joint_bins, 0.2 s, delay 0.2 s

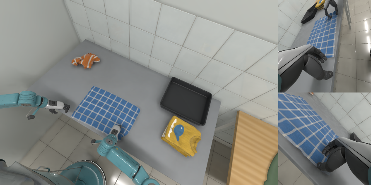R joints 88 44 -85 126 41 -83 78, 509 -135 796, -2 0 -100, 100 9 -2, 35, tips 15 22 124, 21 71 125, 4 72 125. L joints 104 73 -89 126 85 -63 10, 458 252 849, -12 12 -98, -70 70 17, 43, tips 15 -18 124, 21 -76 125, 4 -76 126. Torso joints 166. Base. Camera 406 -290 1692, 45 15 -88, 45 -89 7

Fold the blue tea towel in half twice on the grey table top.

127 128 127 128 126 129 128 93 128 128 128 128 128 128 128 128 128 128 128 128 128 128 128 128 115 128 128 128 128 128 128 128 128 128 128 128 128 128
